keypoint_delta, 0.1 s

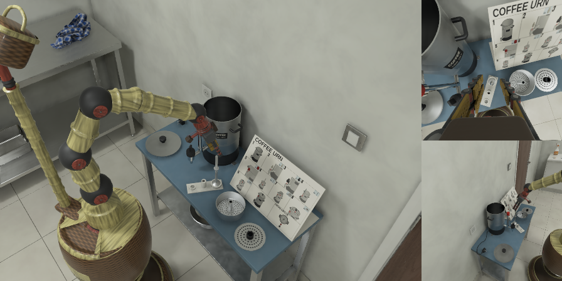R 25 1288 1185, 30 94 16, 47 -1 -88, 43. Base. Camera 1557, 0 72 69, 100 0 0

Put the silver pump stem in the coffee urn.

R499513500501500499501500499 B500500500
